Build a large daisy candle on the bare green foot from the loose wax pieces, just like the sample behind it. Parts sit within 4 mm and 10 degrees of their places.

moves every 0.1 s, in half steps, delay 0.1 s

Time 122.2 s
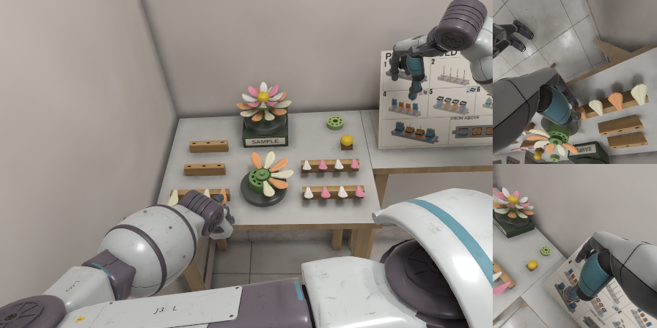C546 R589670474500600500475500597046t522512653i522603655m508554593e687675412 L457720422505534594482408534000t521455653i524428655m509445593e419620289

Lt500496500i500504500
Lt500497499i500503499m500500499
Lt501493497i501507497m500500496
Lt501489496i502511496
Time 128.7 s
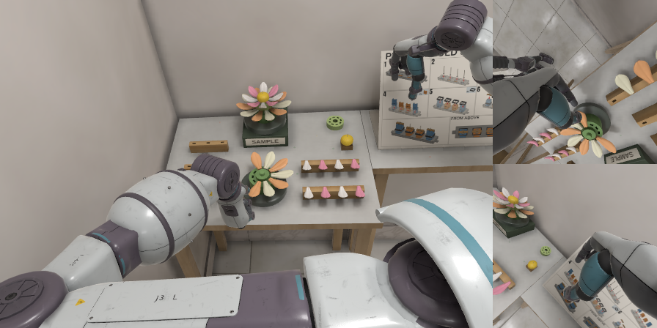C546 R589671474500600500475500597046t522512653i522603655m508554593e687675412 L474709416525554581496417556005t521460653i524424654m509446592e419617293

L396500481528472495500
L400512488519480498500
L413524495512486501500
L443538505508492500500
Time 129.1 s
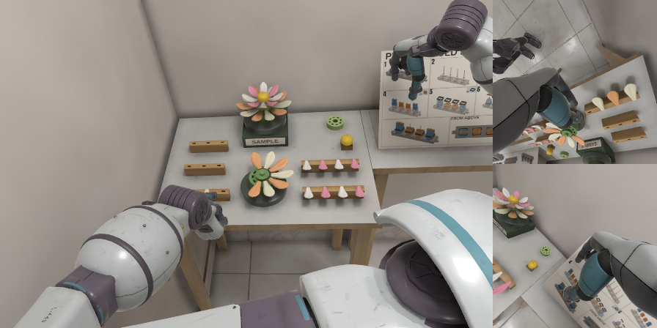C546 R589670474500600500475500597046t522512653i522603655m508554593e687675412 L453707412510537592484409539005t521460653i524424654m509446592e421615275

L470544511
L491536512
L498524510
L501512504
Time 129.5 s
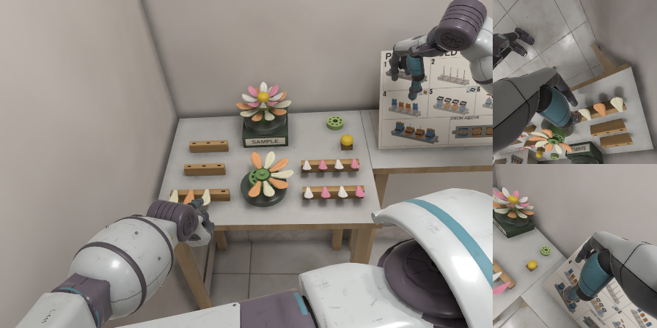C546 R589671474500600500475500597046t522512653i522603655m508554593e687675412 L444716415507534594482408535005t521460653i524424654m509446592e420617278

hold
hold
hold
hold
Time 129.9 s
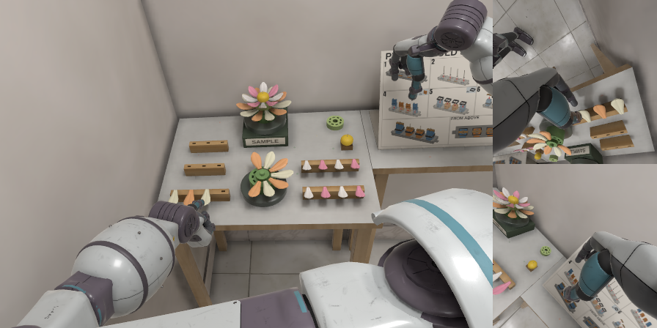C546 R589670474500600500475500597046t522512653i522603655m508554593e687675412 L444717415507534594482408535005t521460653i524424654m509446592e420617278

L501502506500498500500
L501504513
L502508519500498500500
L503510523
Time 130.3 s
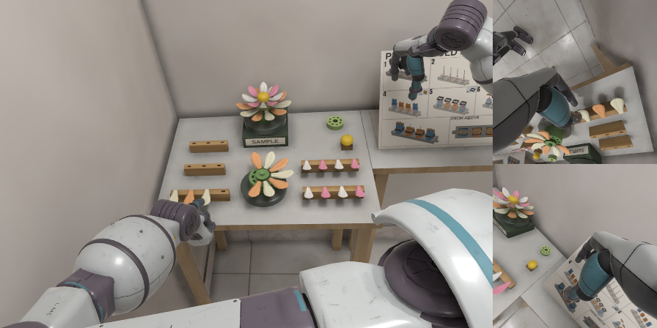C546 R589670474500600500475500597046t522512653i522603655m508554593e687675412 L445718417506534594482408534005t521460653i524424654m509446592e420618281

L503508523500498500500
L501506521e498500526
L501506515
L500502510t500499500
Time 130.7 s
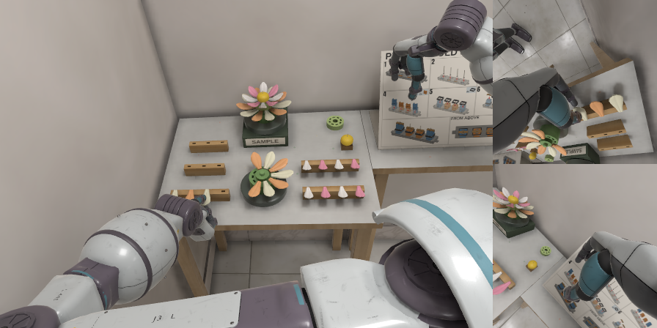C546 R589671474500600500475500597046t522512653i522603655m508554593e687675412 L445719421505534594482408534005t521460653i524424654m509446592e420619285

Lt500496500i500503500
hold
Lt500496500
Lt500496500i500503500
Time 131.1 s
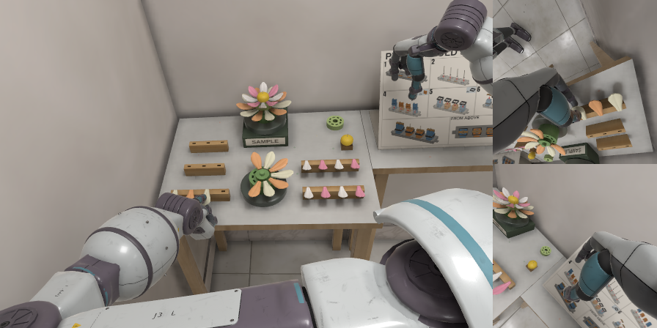C546 R589670474500600500475500597046t522512653i522603655m508554593e687675412 L445719422505534594482408534001t521457653i524426655m509446592e419619286

Lt500496500i500503500
Lt500496500i500503500
Lt500496500i501504500
Lt500496500
